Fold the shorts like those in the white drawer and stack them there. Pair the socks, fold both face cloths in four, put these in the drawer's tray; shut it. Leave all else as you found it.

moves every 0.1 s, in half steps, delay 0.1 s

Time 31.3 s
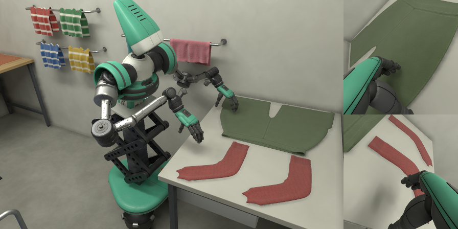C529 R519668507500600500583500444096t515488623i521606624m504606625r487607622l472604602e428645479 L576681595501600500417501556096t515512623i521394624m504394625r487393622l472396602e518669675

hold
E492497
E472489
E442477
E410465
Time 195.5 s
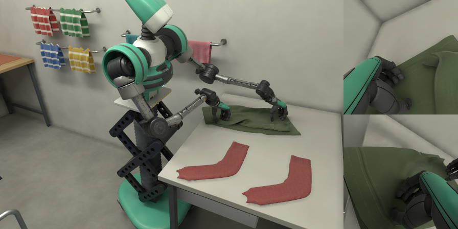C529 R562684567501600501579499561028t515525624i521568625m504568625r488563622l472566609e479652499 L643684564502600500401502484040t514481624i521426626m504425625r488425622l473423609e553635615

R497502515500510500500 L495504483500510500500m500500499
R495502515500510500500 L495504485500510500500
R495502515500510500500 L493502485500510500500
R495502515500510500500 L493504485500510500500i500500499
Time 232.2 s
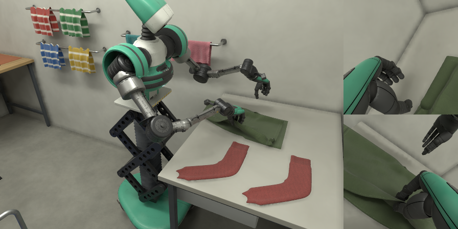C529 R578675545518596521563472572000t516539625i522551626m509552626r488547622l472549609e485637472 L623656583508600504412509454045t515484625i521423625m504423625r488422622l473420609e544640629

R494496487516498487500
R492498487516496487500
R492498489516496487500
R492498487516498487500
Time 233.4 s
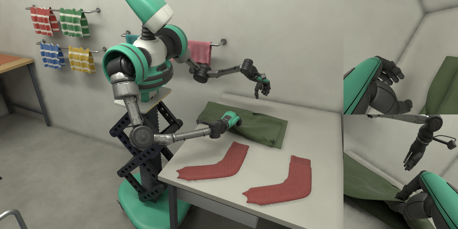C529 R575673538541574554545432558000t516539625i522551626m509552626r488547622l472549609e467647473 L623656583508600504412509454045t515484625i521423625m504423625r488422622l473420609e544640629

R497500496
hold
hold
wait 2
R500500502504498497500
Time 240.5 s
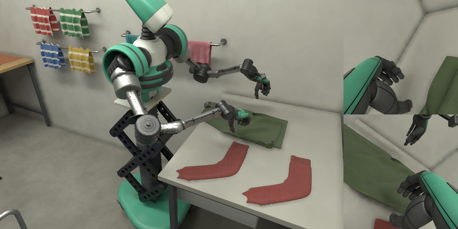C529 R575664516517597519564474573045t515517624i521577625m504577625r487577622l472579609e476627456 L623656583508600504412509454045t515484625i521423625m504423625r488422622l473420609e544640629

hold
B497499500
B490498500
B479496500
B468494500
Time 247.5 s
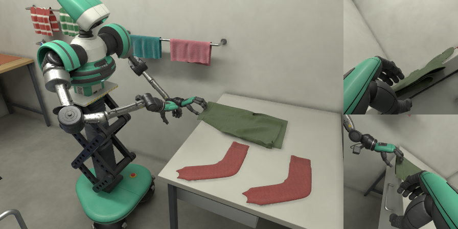C529 R495663539517597519563474573045t515517624i521577625m504577625r487577622l472579609e397627478 L542688599577550461455586523043t515482625i521424625m504424625r488424622l472422609e441642672

L500498500
hold
Lt500499500
L506498499i500501500
L510498496500502498500r500501500l500501500
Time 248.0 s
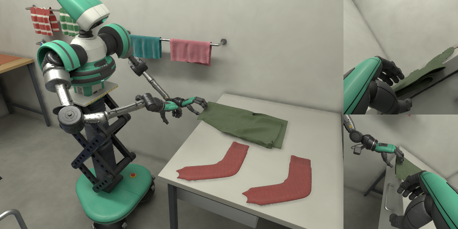C529 R495663539517597519563474573045t515517624i521577625m504577625r487577622l472579609e397627478 L543688599577550461455586523042t515482625i521424625m504424625r488424622l472422609e442642672

L510500496m500501500
L510502496
L509500494
L509498494i500501500
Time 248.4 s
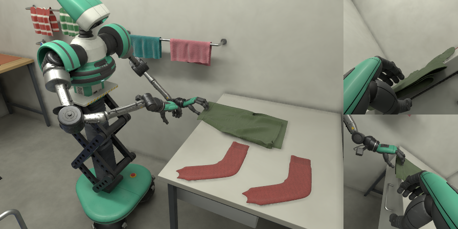C529 R495663539517597519563474573045t515517624i521577625m504577625r487577622l472579609e397627478 L545688598577550460456587523041t515481625i521425625m504425625r488425622l472423609e443642670

L510500496
L508500499
L504498499
hold
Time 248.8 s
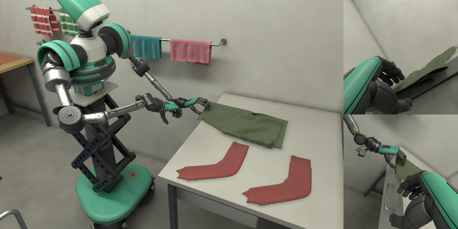C529 R495663539517597519563474573045t515517624i521577625m504577625r487577622l472579609e397627478 L547688597577550460456587523041t515481625i521426625m504425625r488425622l472423609e445643669

hold
Lt500498500i500501500m500501500r500502500l500502500
Lt500495500i500505500m500505500r500505500l500505500
Lt500495500r500505500l500505500
Lt500495500i500505500m500505500r500505500l500505500
Lt500495500i500505500m500505500r500505500l500505500
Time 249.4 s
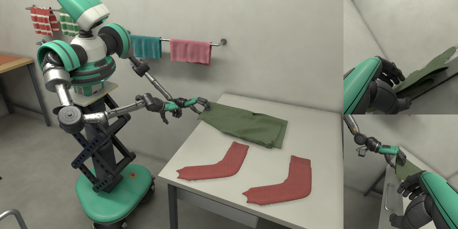C529 R495663539517597519563474573045t515517624i521577625m504577625r487577622l472579609e397627478 L547688597577550460456587523033t515477625i521430625m504429625r488429622l472427609e445643669

Lt500495500i500505500m500504500r500505500l500505500
Lt500495500i500505500m500505500r500506500l500505500
Lt500495500i500505500m500505500r500506500l500505500
Lt500495500i500505500m500505500r500506500l500505500
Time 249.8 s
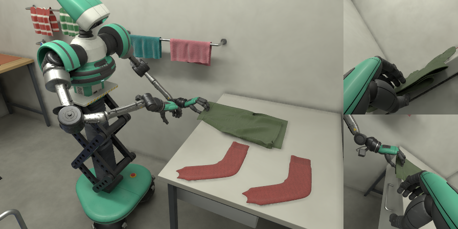C529 R495663539517597519563474573045t515517624i521577625m504577625r487577622l472579609e397627478 L547688597577550460456587523022t515472625i521436625m504435625r488435622l472433609e445643669

Lt500495500i500505500m500505500r500506500l500505500
Lt500495500i500506500m500505500r500506500l500505500
Lt500495500i500506500m500505500r500506499l500505500
Lt500494500i500507500m500506500r500506499l500505500
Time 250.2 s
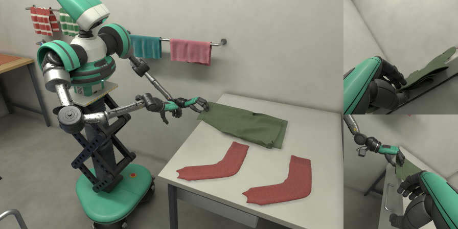C529 R495663539517597519563474573045t515517624i521577625m504577625r487577622l472579609e397627478 L547688597577550460456587523011t515466625i521440626m504440626r488442622l472439609e445642669

Lt500494499i500509499m500506499r500506499l500505500
Lt500493499i500510498m500507499r500505500l500505500
Lt500492499i500505498m500508499r500505500l500505500
Lt500496499r500505500l500505500
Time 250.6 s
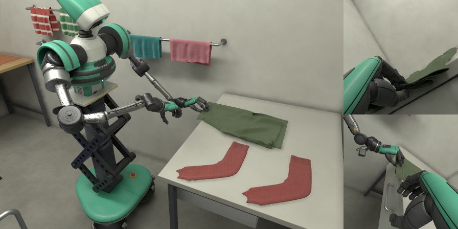C529 R495663539517597519563474573045t515517624i521577625m504577625r487577622l472579609e397627478 L547687597577549460456587523005t515464625i521444627m504444627r488448622l472446609e445642669

Lt501482494i499514495m500507496
Lt504466484i498524491m501511493r500504499
Lt507453472i497531486m501515491
Lt507453472i497531485
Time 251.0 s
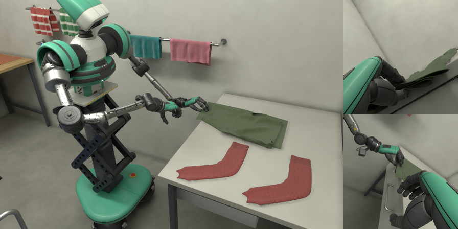C529 R495663539517597519563474573045t515517624i521577625m504577625r487577622l472579609e397627478 L547687597577549460457587523002t515462625i521446627m504446626r487451623l472451609e445642669

Lt507453471
Li497530484m503514493
Lt507452471i496531484
hold
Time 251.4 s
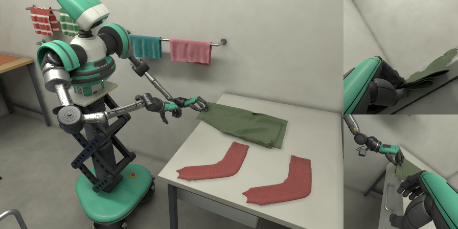C529 R495663539517597519563474573045t515517624i521577625m504577625r487577622l472579609e397627478 L547686597578549460457587522000t515462625i521446627m501447625r487451623l472451609e445642669

hold
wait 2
L500502500503500506500
L498490500504500510500
L494478501506500513500e477496518
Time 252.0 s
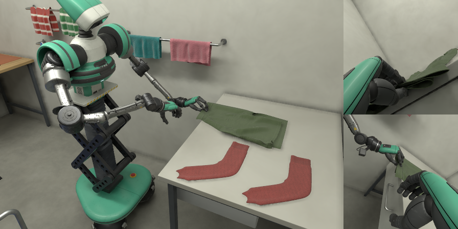C529 R495663539517597519563474573045t515517624i521577625m504577625r487577622l472579609e397627478 L547686598577550460456587523000t516461625i522445627m501448625r487452623l472451609e444642670

L492468503509500517500
L489460504509500517500
L487458506507500515500
L487460506506498513500
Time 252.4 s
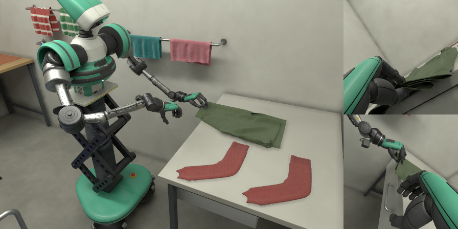C529 R495663539517597519563474573045t515517624i521577625m504577625r487577622l472579609e397627478 L545680598571560463447580528000t516461625i523445627m501448625r487453622l472451609e439641674

L485462509506500511500e477492518
L482462511506500511500
L480464514508500513500
L480468514509500515500
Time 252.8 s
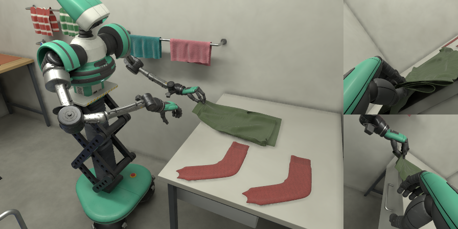C529 R495663539517597519563474573045t515517624i521577625m504577625r487577622l472579609e397627478 L542672600566567466440574531000t516461625i523445627m501449625r487453622l472451609e434639679

L480470512507500515500
L480466512506500513500
L482466511508500513500
L484464511509498515500
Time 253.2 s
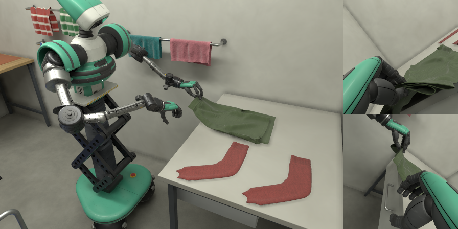C529 R495663539517597519563474573045t515517624i521577625m504577625r487577622l472579609e397627478 L536665603558576470433565535000t516461625i523445627m501449625r487453622l472451609e444617692

L486462513507498515500
L488462510507500517500
L502496502500500500500
hold
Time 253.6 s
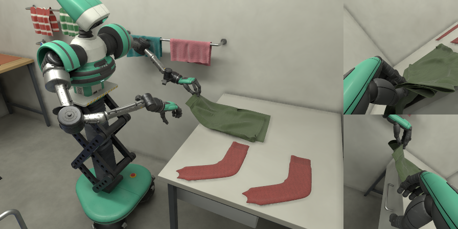C529 R495663539517597519563474573045t515517624i521577625m504577625r487577622l472579609e397627478 L534662603554579472429561535000t516461625i523445627m501449625r487453622l472451609e446612693

hold
hold
hold
L500500500500500500500
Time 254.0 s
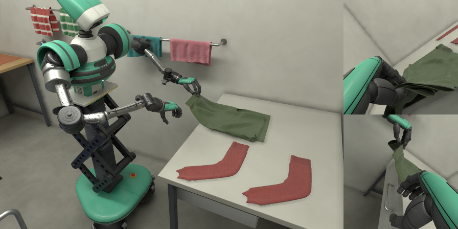C529 R495663539517597519563474573045t515517624i521577625m504577625r487577622l472579609e397627478 L534662603554579471429561535000t516461625i523445627m501449625r487453622l472451609e446612693

hold
L500500502
hold
hold
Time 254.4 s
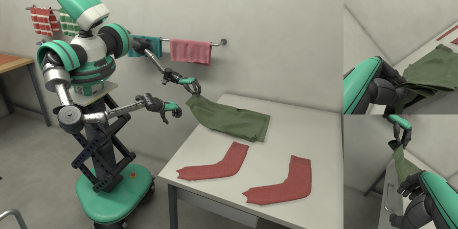C529 R495663539517597519563474573045t515517624i521577625m504577625r487577622l472579609e397627478 L534662603554579471429561535000t516461625i523445627m501449625r487453622l472451609e446612693

hold
hold
hold
hold
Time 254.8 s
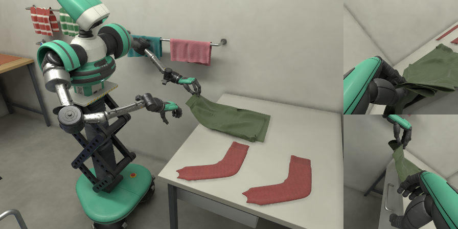C529 R495664539517597519563474573045t515517624i521577625m504577625r487577622l472579609e397627478 L534662603554579471429561535000t516461625i523445627m501449625r487453622l472451609e446613693

hold
hold
hold
hold
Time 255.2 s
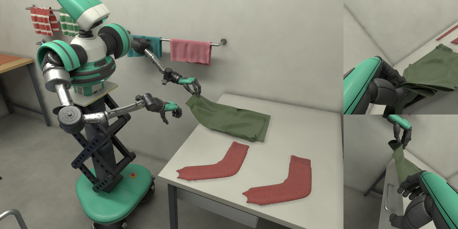C529 R495664539517597519563474573045t515517624i521577625m504577625r487577622l472579609e397627478 L534662603554579471429561535000t516460625i523445627m501449625r487453622l472451609e446613693

hold
hold
hold
hold
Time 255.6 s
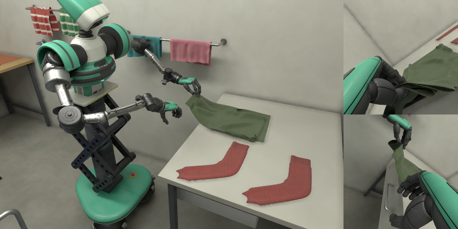C529 R495664539517597519563474573045t515517624i521577625m504577625r487577622l472579609e397627478 L534662603554579471429561535000t516460625i523445627m501449625r487453622l472451609e446612693

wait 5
L500498502 B500499500
L503498506 B500497500
L506498509 B499495500
L506498511 B499493500
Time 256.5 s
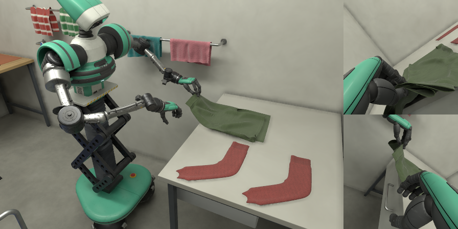C529 R495664539517597519563474573045t515517624i521577625m504577625r487577622l472579609e397627478 L535662603554579471429561535000t516460625i523445627m501449625r487453622l472451609e446612693

L509498515 B498491500
L511498518 B498489500
L514498522 B498487499
L516498524 B498486499
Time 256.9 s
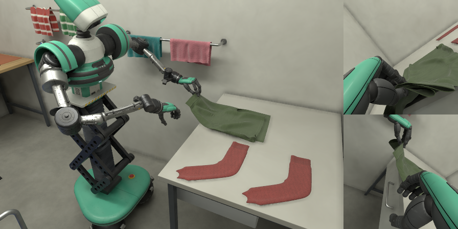C529 R493664536517597519563474573045t515517624i521577625m504577625r487577622l472579609e394627475 L534662603554579471429561535000t516460625i523445627m501449625r487453622l472451609e443611690

L516500524 B498485500
L517500525 B498484500
L517498527 B498484500
L516498524 B497485500
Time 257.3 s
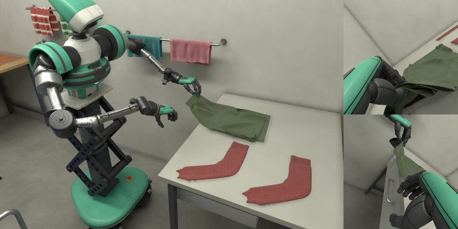C529 R489664530517597519563474573045t515517624i521577625m504577625r487577622l472579609e390627468 L535662603553579471429561535000t516460625i523445627m501449625r487453622l472451609e437610685

L516500524 B498486500
L514500522 B498487499
L514498520 B498489499
L511498516 B498491500
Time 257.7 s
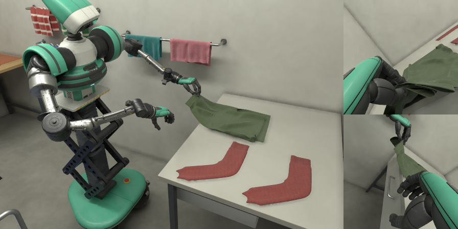C529 R485663525517597519563474573045t515517624i521577625m504577625r487577622l472579609e386627463 L534662603553579471429561535000t516460625i523445627m501449625r487453622l472451609e433611680

L506498513 B499493500
L506500509 B500495500
hold
hold
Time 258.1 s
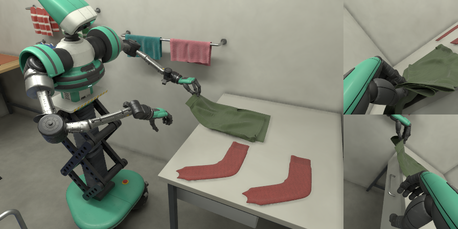C529 R483663522517597519563474573045t515517624i521577625m504577625r487577622l472579609e385627462 L534662603554579471429561535000t516460625i523445627m501449625r487453622l472451609e432611678

hold
hold
hold
hold
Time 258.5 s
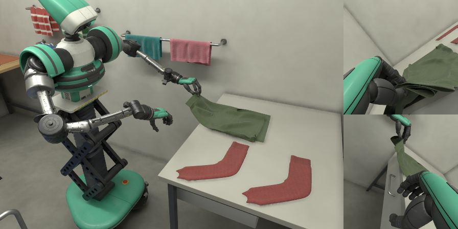C529 R484664523517597519563474573045t515517624i521577625m504577625r487577622l472579609e385627462 L535662603553579471429561535000t516460625i523445627m501449625r487453622l472451609e432611678

hold
hold
hold
Le491514497
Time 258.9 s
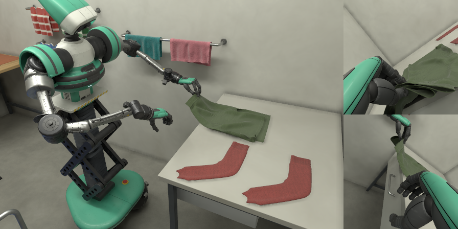C529 R484664522517597519563474573045t515517624i521577625m504577625r487577622l472579609e385627462 L535662603553579471429561535000t516460625i523445627m501449625r487453622l472451609e432611678

Le483530493
Le478536492
Le478538490
L500500498e479538487
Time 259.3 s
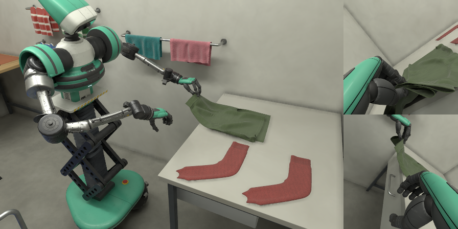C529 R483664522517597519563474573045t515517624i521577625m504577625r487577622l472579609e385627462 L534662603554579471429561535000t516460625i523445627m501449625r487453622l472451609e429616677

Le481534487
Le483530487
Le483530487
Le483532485
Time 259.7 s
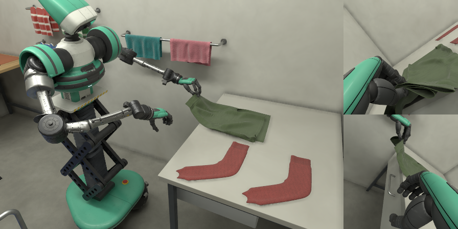C529 R484663522517597519563474573045t515517624i521577625m504577625r487577622l472579609e385627462 L535662603554579471429561535000t516460625i523445627m501449625r487453622l472451609e425623675

L498498498e482532481
Le482534479
L500498498500502500500e482536477
Le481538473
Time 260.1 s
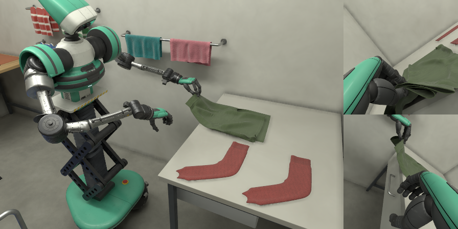C529 R483664522517597519563474573045t515517624i521577625m504577625r487577622l472579609e385627462 L535662603554579471429561535000t516460625i523445627m501449625r487453622l472451609e421630671

L500498498e480540467
Le478544457
L498498498e477548453
Le486530468
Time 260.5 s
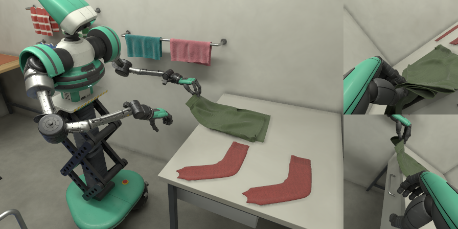C529 R484663522517597519563474573045t515517624i521577625m504577625r487577622l472579609e385627462 L535662603553579471429561535000t516460625i523445627m501449625r487453622l472451609e417639663

hold
hold
hold
hold
hold
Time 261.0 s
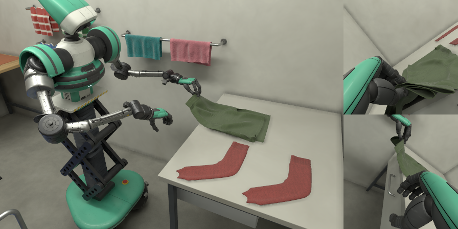C529 R483663522517597519563474573045t515517624i521577625m504577625r487577622l472579609e385627462 L534662603554579471429561535000t516460625i523445627m501449625r487453622l472451609e415643659

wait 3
L498490502503500504500
L494482503505500505500
L493472505506500509500
L489468508506500511500
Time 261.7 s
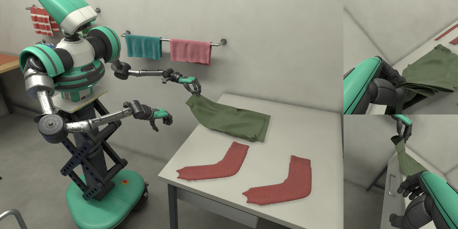C529 R484663522517597519563474573045t515517624i521577625m504577625r487577622l472579609e385627462 L534660603552581473428559536000t516460625i523445627m501449625r487453622l472451609e415643659

L489464508508502511500
L489464506508502513500
L489464506508500513500
L491464508508500513500
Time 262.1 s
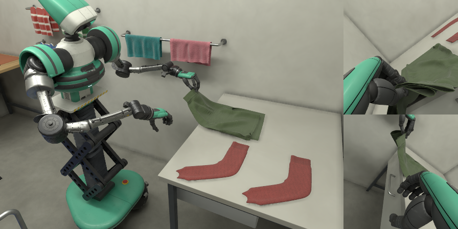C529 R483663522517597519563474573045t515517624i521577625m504577625r487577622l472579609e385627462 L532654605545586477423550539000t516460625i523445627m501449625r487453622l472451609e417640662

L491470506506500511500
L493478505503500508500
L496488503503500504500
L498494500
